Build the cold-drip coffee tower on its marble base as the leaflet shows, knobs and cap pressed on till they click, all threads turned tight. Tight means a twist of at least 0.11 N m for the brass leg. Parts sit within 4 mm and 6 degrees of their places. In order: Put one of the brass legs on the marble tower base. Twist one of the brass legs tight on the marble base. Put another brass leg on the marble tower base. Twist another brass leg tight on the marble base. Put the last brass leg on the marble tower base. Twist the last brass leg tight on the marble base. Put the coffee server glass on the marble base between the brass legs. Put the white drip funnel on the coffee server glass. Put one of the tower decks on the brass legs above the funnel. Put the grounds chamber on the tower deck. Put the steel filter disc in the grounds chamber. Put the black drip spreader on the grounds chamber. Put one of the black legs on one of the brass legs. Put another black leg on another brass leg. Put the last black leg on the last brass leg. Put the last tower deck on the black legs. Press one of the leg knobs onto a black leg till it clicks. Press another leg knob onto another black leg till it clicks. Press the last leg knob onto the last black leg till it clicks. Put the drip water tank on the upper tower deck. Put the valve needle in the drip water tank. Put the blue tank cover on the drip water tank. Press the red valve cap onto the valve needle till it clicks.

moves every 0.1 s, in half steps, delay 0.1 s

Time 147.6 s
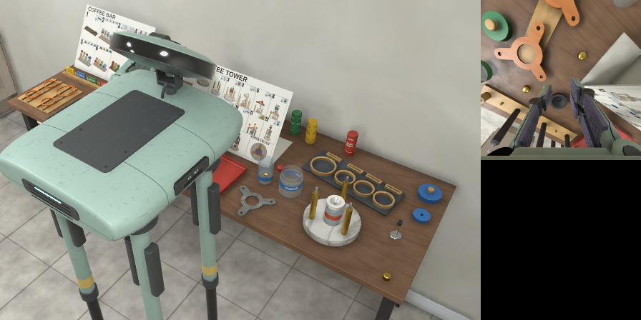C541 R427785664501600499600499504034e403736578

R444556555501502503500
R464558539
R484550522
R496536511
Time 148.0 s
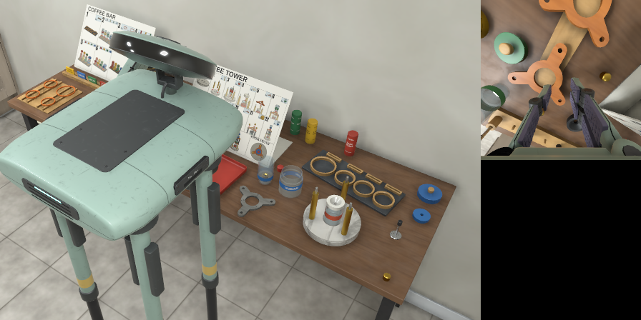C541 R418796672501600498600499503034e408742584

R501520504
R502514501
hold
R502502501
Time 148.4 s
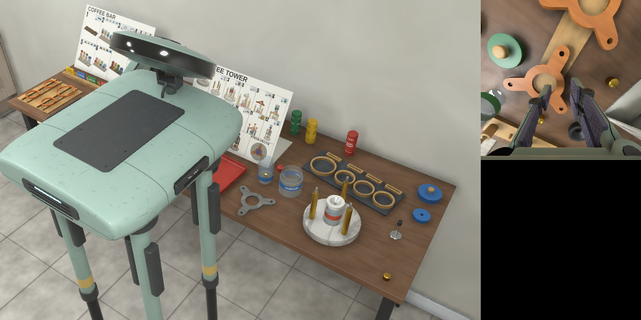C541 R418800673500600499600500503034e408744584

hold
hold
R499512502
R497522501e500506500
R497526501e500506500
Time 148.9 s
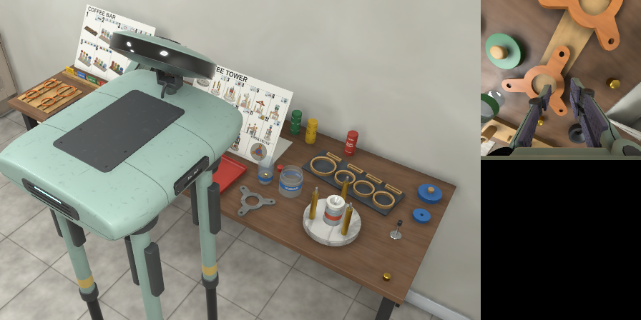C541 R418802673500600499600500503034e408745584

R497520501502502501475
R500514500
R500508500500500500500
hold
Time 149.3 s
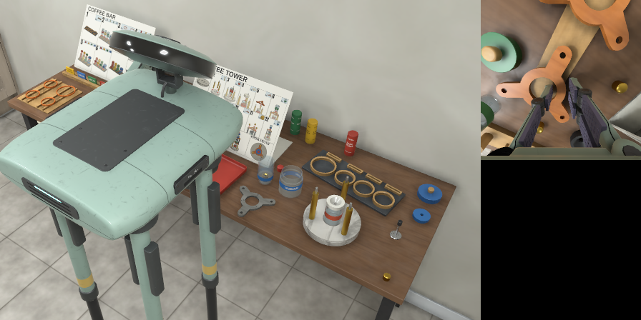C541 R417805673500600500600500502025e407746583

hold
hold
hold
hold
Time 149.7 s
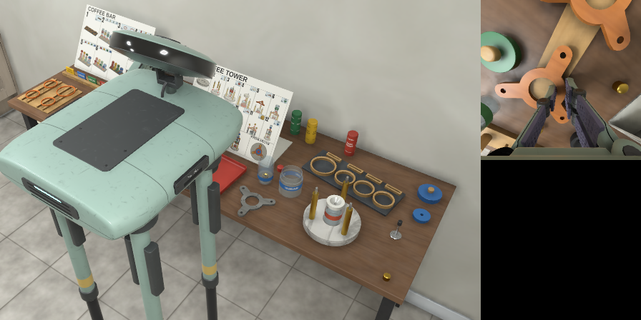C541 R417805673500600500600500502015e407746584

R500484500500500500504
R500470500
R500464500
R500468500
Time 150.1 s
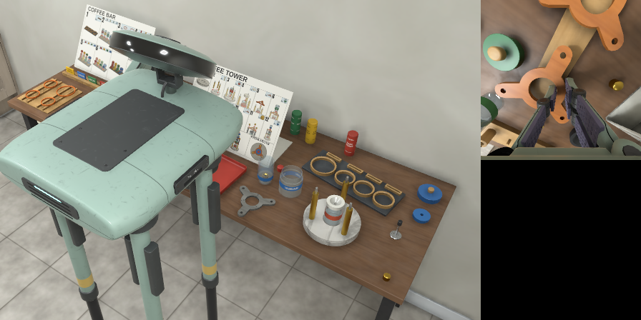C541 R417801673500600500600500502015e407745583

R500480500
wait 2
R500500500
R500498500
R500486500
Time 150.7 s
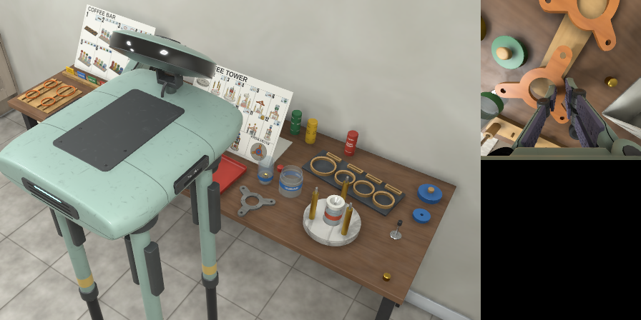C541 R417798673500600500600500502015e408743584

R503470499
R512446489e496468492
R525430477e491460484
R548424459e483464475
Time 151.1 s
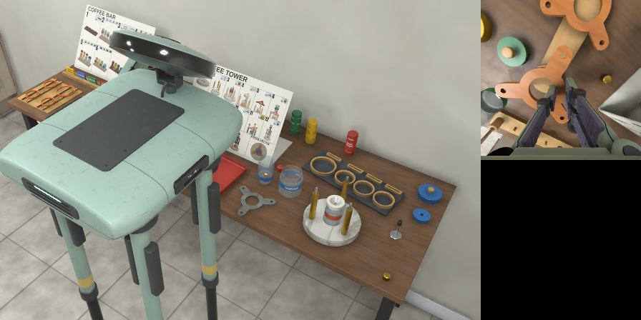C541 R419789672500600500600500502015e407737582

R570430441e477466467
R583444429499502497500e476470465
R593456419e479476468
R598468417e485484476
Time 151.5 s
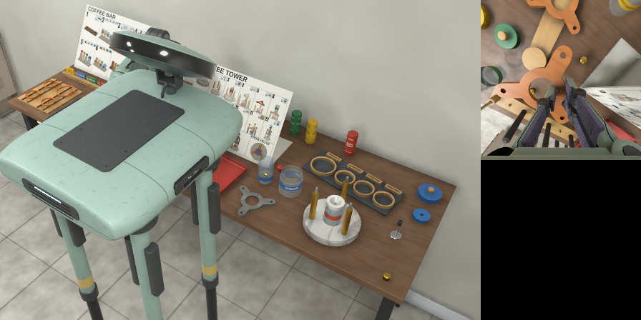C541 R432777661500600501600500502015e403732576

R600476415e489486482
R603482414498502499500e495488490
R601482414e501484496
R601484414496502499500e506484502
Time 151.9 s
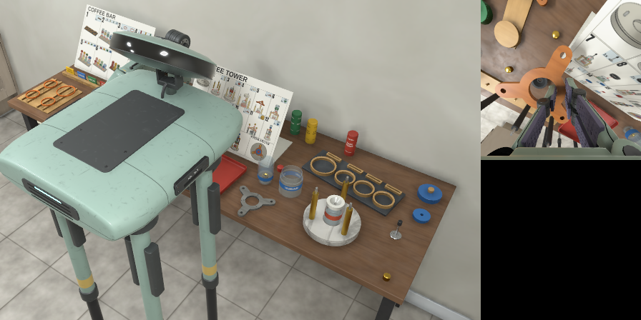C541 R453771642500600501600500501015e400728571

R601484414e511484510
R603484414499502497500e518482516
R600484415499502497500e525474521
R603484414e533470528
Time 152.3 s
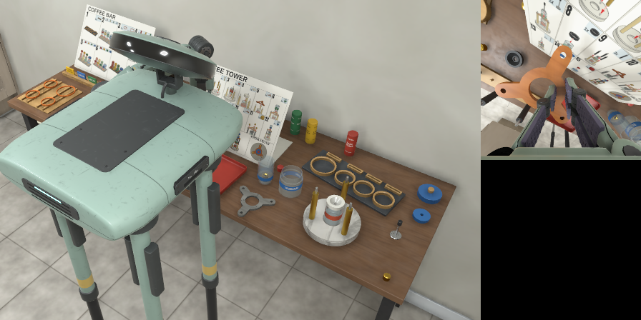C541 R475767624500600501600500500015e402724573

R603482414498502499500e543468536
R603484414e551464538
R602484416498502499500e558460541
R601482414e568462544
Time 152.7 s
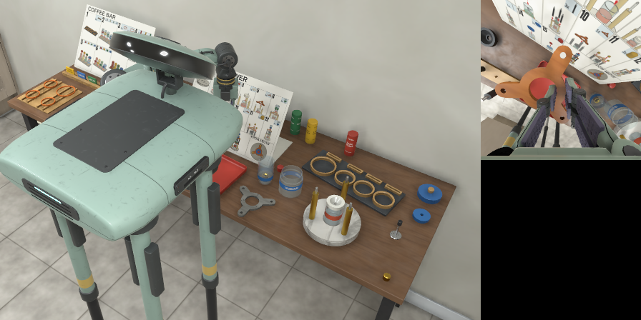C541 R496764605500600501600500498015e411716579

R603482414499502497500e581486559
R605484413499504497500e593488561
R602484416e610496562
R601482414e621502560
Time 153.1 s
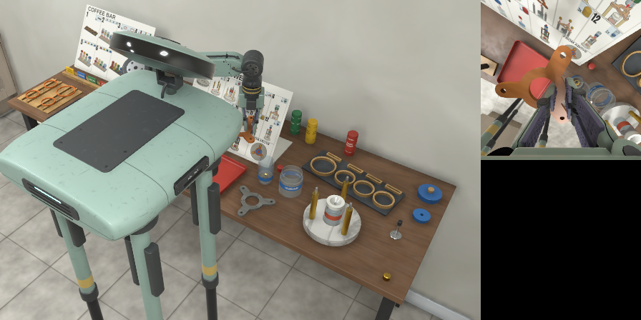C541 R520760585499600501600501496015e434710594

R603482412499502497500e633502551
R603484414e638494536
R603484412498502499500e646494524
R601484414498502499500e646496511
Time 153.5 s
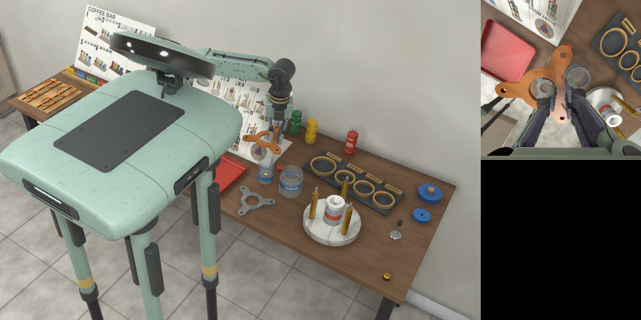C541 R542756566500600500600500495015e464708602

R603484414499502497500e648504499
R600484415
R603486412499502497500e642504472
R603490414e636504459
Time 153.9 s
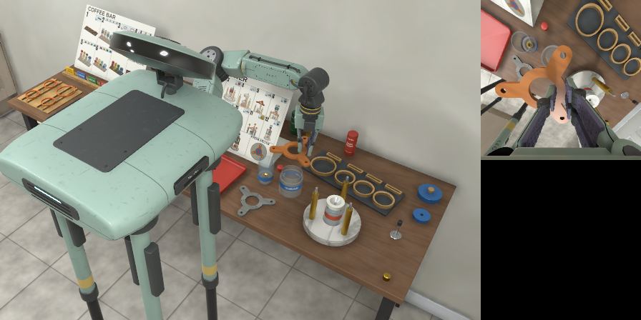C541 R564753548500600500600500494015e496708599

R600500415e623500448
R591512423501502498500e603498446
R582524431e587504449
R558538452e558512467
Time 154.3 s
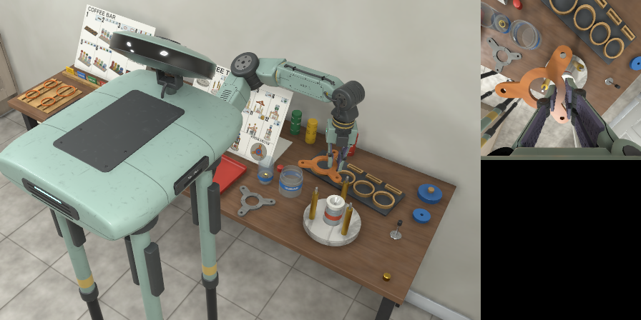C541 R582753532499600500600501493015e515708590

R537544470e537518483
R520538485e518516496
R508528494
R502518501
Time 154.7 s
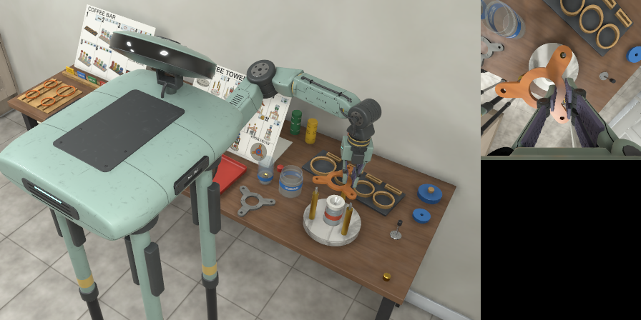C541 R591761524500600500600500493015e525711585

R501510503
hold
hold
hold
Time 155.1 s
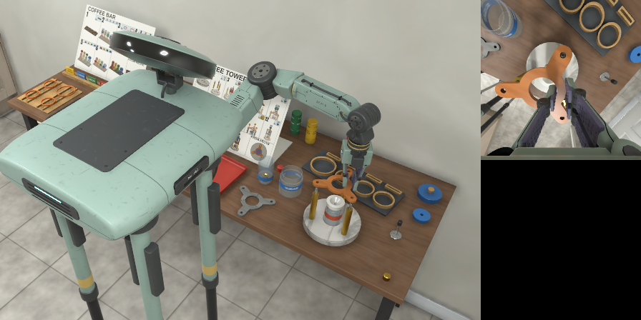C541 R591764524500600500600500493015e525712585

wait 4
R500502500
R500504500
R500508500
R500510500
R500512500
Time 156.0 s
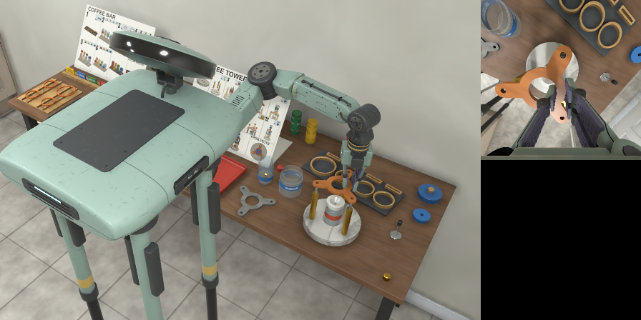C541 R591765524500600500600500493015e525713585

R500512500
R500512500
R500510500
R500510500
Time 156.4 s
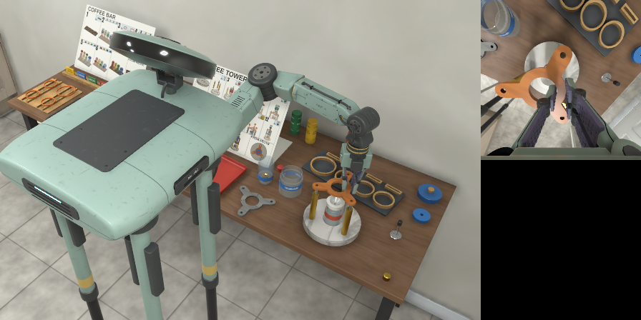C541 R592768524500600500600500493015e526714586

R500512500
R500512500
R500510500
R500510500e497498501
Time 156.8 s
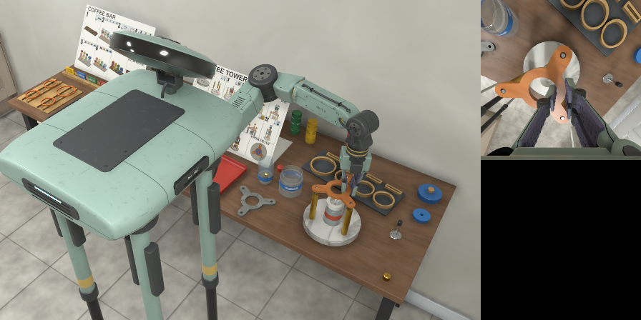C541 R592770524500600500600500493015e526715586

R500510500
R500510500
R500512500
R500512500
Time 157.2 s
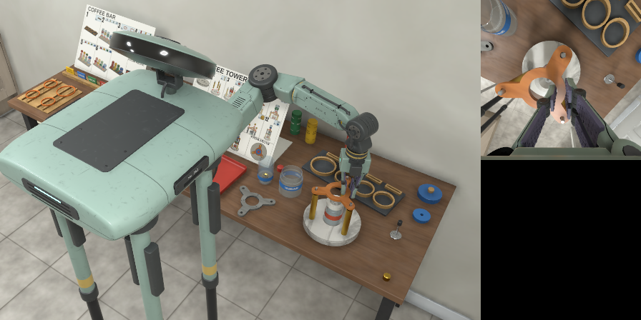C541 R592772524500600500600500493015e526716586

R500508500
R500506500
hold
hold
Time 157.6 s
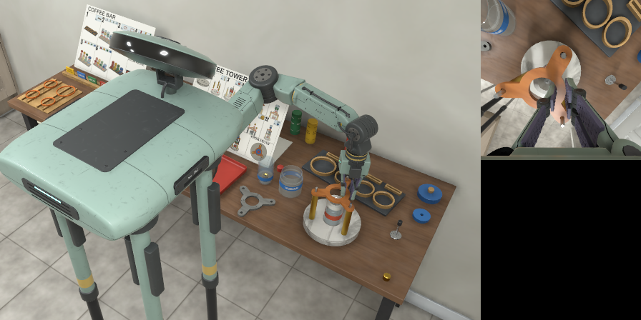C541 R592774524500600500600500493015e526717587

hold
R500500500500500500512
hold
hold
hold
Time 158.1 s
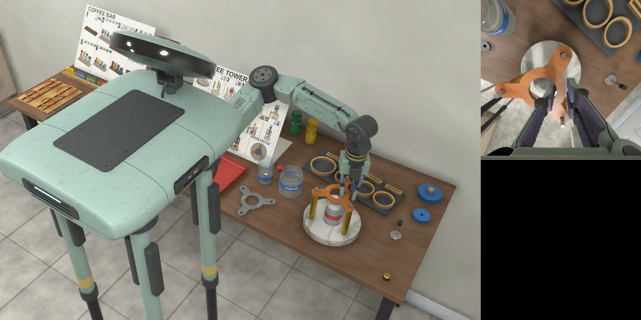C541 R592774524500600500600500493027e526717587

hold
hold
R500492500
R500480500
R495464503
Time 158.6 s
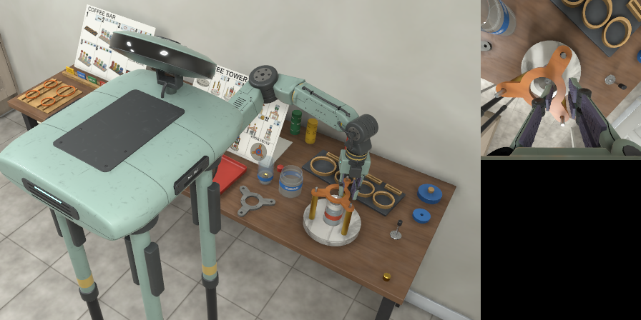C541 R592773524500600500600500493027e526717587

R486448510500498500500e480472502
R467444523500498500540e462468513
R441448537500496500540e437474530
R417462552500496500540e415486545
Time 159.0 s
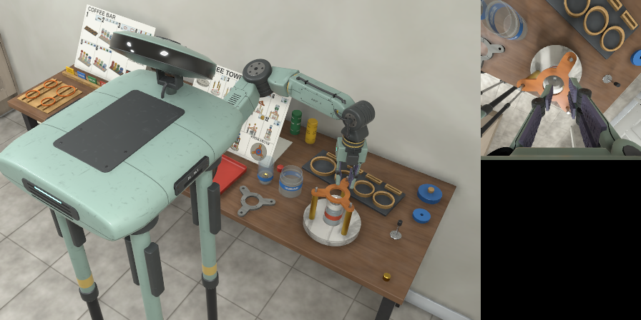C541 R586762527501600500600499494029e522712588

R401474564500494500540e398494552
R394488570499494502536e387504553
R389498573499494502500e376514549
R387504572499494502500e372524541
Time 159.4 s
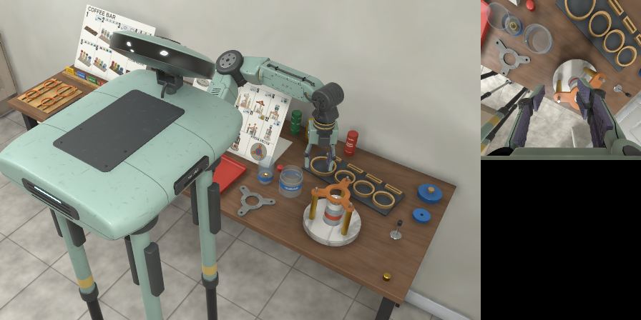C541 R565757541502600500600498498061e500710598

R387506572501492503500e369530532
R387508574501492504500e363538524
R387508572499492504500e360540510
R387508572499492502500e344518486
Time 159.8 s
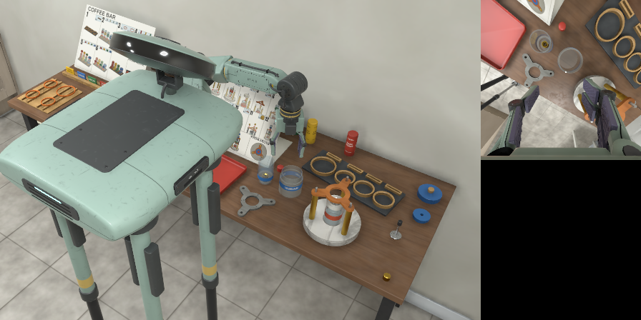C541 R538759558501600499600499504076e463719606

R390508571501492503500e339502465
R389508573501490503500e340504448
R392508571499490502500e348502430
R389508573499492502500e357506416
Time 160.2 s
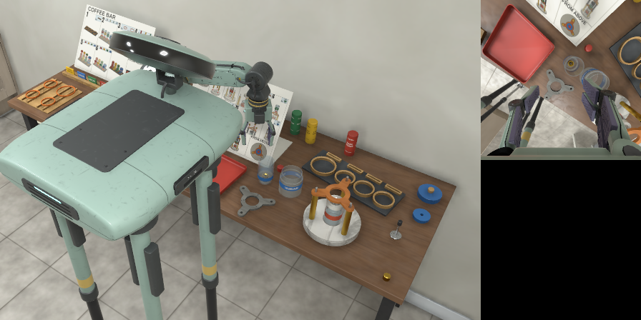C541 R515760574501600500599499511076e428720595

R390506571501492503500e373504407
R388506570501490503500e386494394
R390508571499490502500e403490392
R387508574499490502500e422498398
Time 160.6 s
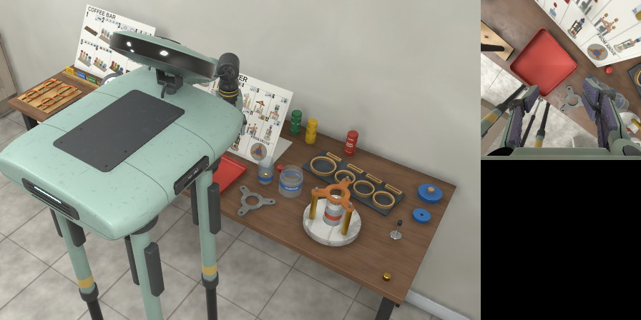C541 R491762589501600499598499518076e404721574

R389508573501490503500e438500408
R391506573502490501500e454496417
R389506573502492501500e467506436
R389508573501492503500e475498443
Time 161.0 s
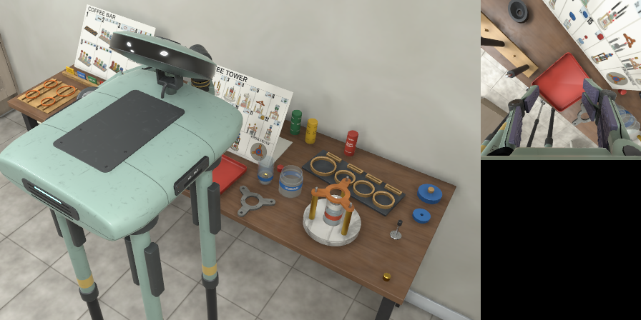C541 R467763604501600499597499525076e393722556

R389508573501490503500e484488453
R389506573501490503500e487498468
R389508573502492501500e492512487
R391510573502492501500e495514496
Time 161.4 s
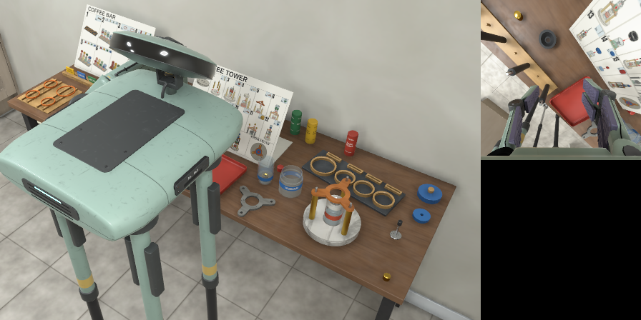C541 R444765619501600499595499531076e390722549

R389508574501490503500e498514506
R389506574501490503500e501514515
R391508573501492503500e505514523
R389510574501494503500e509510528
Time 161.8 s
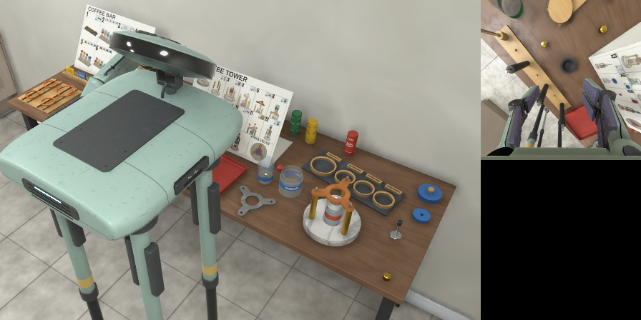C541 R420766635501600499593499537076e390725552

R392512571501494503500e514508539
R391516573503492503500e518508546
R393522574503492503500e524512554
R397532569501494503500e530516563
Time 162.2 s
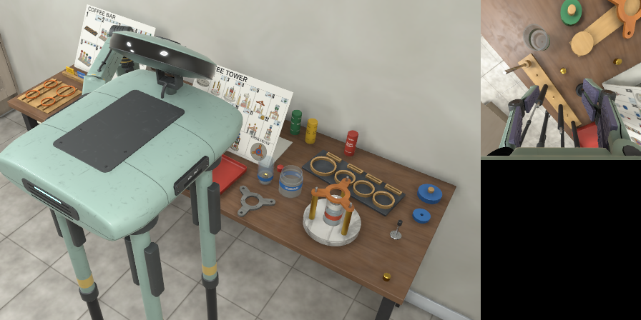C541 R399769648501600499591499542076e393726559

R410542561501496503500e532520561
R428552550501496503500e531524553
R452554535
R474546521
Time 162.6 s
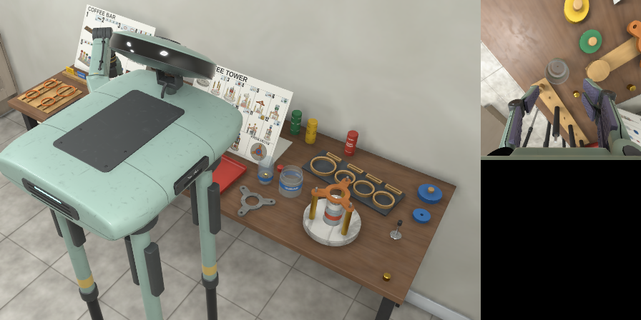C541 R380779660502600499589499545076e401732574

R490536509
R498524506
R499514502
hold
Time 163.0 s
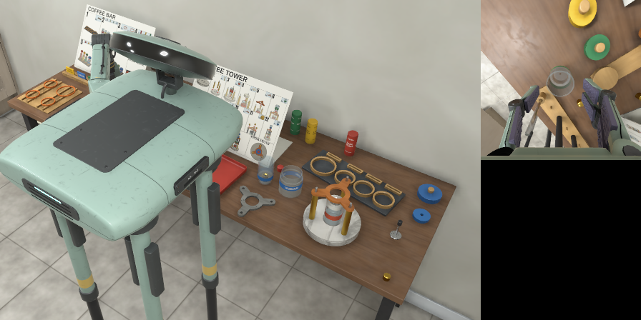C541 R379784661501600499590500545076e401734575

hold
hold
R500512500
R500524500
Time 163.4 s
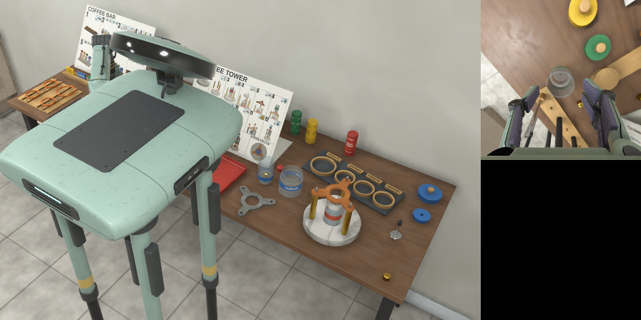C541 R379785661500600499590500545076e401735575

R498536499
R498542499502500501500
R500536500
R500522500500500500475
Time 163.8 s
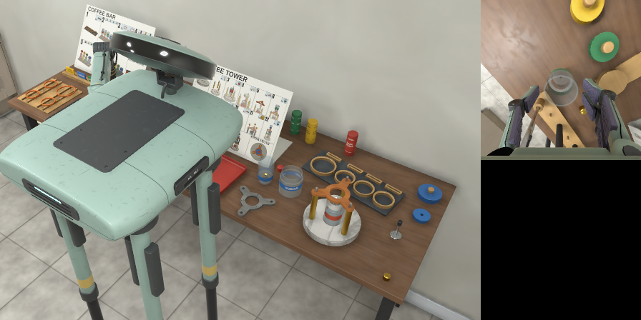C541 R379793661500600500589500545076e399740573

R500512500
R500508500
hold
hold
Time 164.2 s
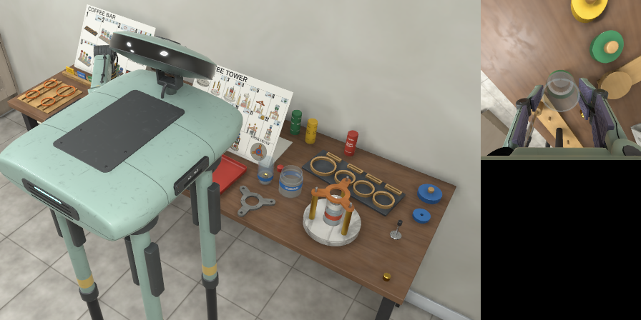C541 R379795661500600500589500545057e399741573

hold
R500486500
R500470500e503478503
R500462500
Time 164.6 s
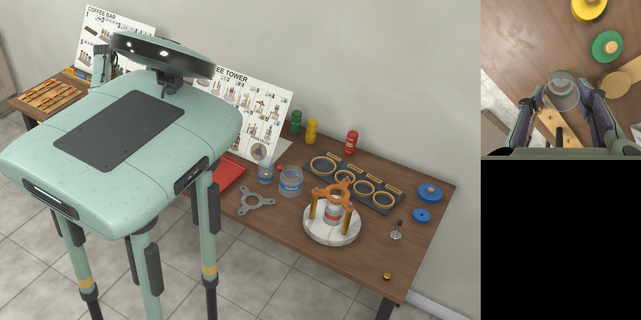C541 R379793661500600500589500545056e399740573

R500466500
R500480500
R500492500
hold
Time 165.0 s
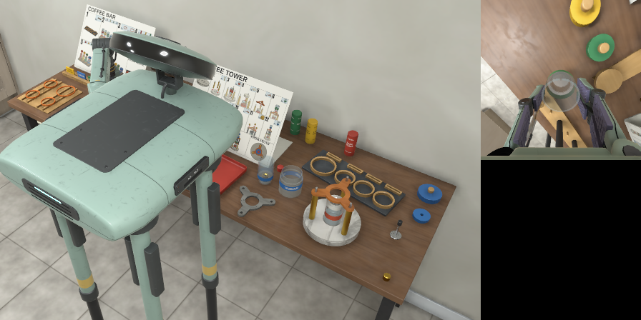C541 R379788661500600500589500545056e400736574

hold
R502486501
R505470497
R519450487
R538440475
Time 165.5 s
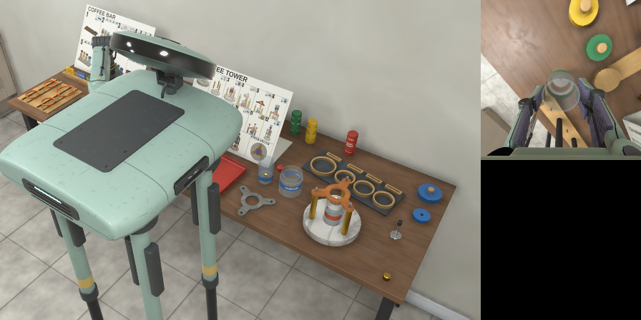C541 R380783660500600500589500545056e399734573

R565438456e473464449
R587442441e469464437
R599456432e471474435
R606466428e477480444
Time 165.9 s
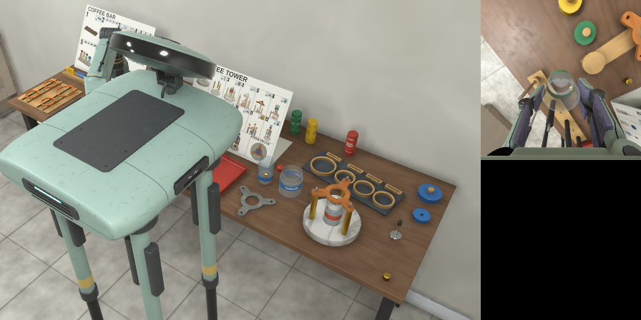C541 R392772652499600501590500545056e395728563

R608474429e482486452
R610478429e487488462
R611480426e491484465
R611482426e496484475
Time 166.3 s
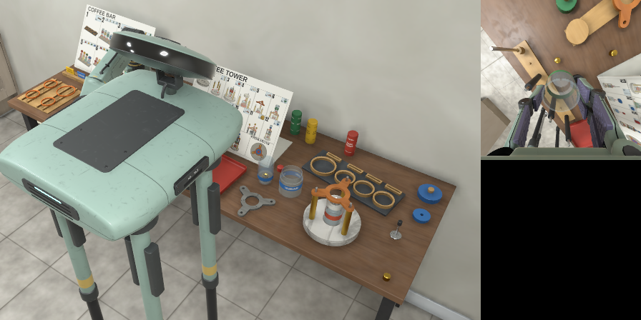C541 R415766637499600501590500545056e390724552

R611482427e499482483
R608482429e503480491
R611482427e507476498
R613482426e511474506
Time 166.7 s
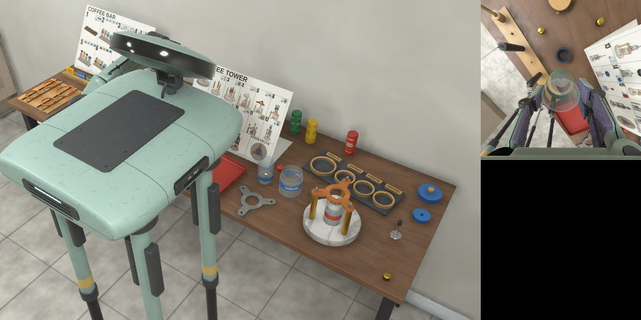C541 R442762619499600500589500545056e390719547

R611480427e515470513
R611482427e521464520
R613482426e527462528
R610482429e529486552
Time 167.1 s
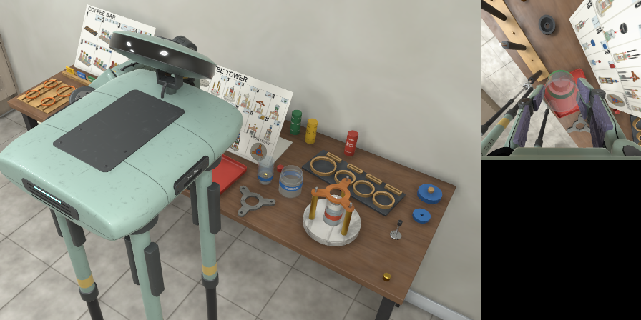C541 R462758605499600500589500545056e393713550

R610480429e537488565
R613482428e547490579
R613482426e564496598
R611482427e578502606
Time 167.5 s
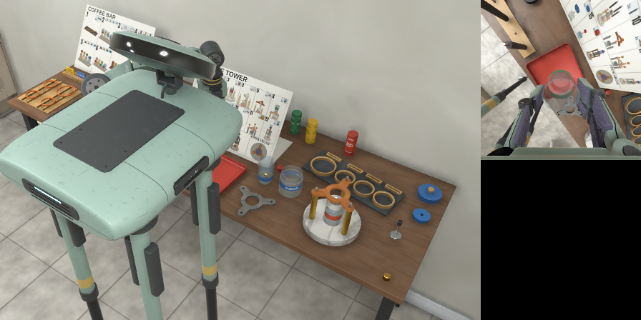C541 R489754588499600501589500545056e405708568

R611482427e594486597
R611482427e612486594
R613480428e630494596
R612480430e644498586
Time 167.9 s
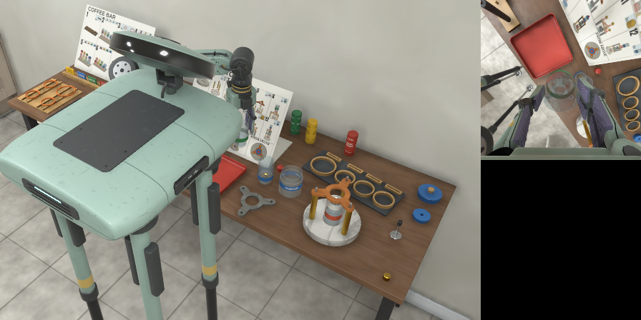C541 R512750572499600501589500545056e429705588

R613480426e657498572
R611482426e662498552
R614482424e669500536
R613482426e666498514
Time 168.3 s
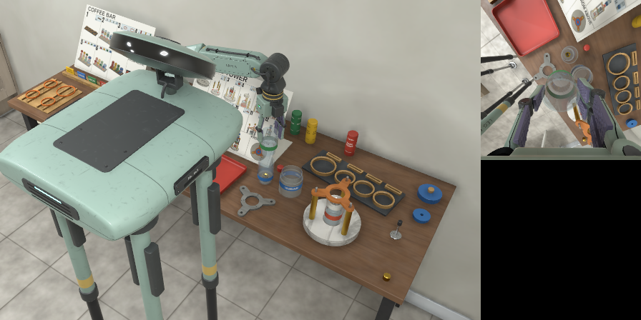C541 R533747559500600500589500545056e454704599

R613482426e665506498
R611484426e652498479
R611492427e638496466
R610498429e634508459
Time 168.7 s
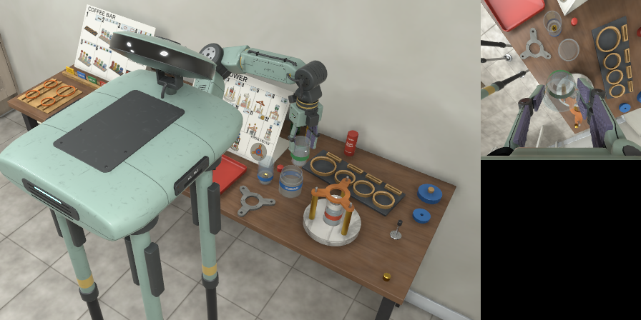C541 R560743541499600500589501545056e497704596

R603510433
R590524439
R565536458
R542544474
